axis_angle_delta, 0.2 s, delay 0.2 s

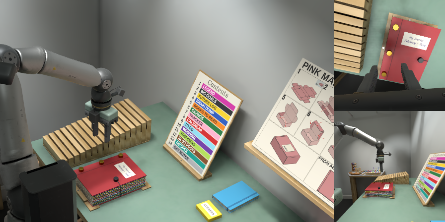R 284 -357 179, 0 0 -100, -95 -32 0, 45. Camera -1069 356 1282, 68 -49 -54, -56 -83 6

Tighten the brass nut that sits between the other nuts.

done
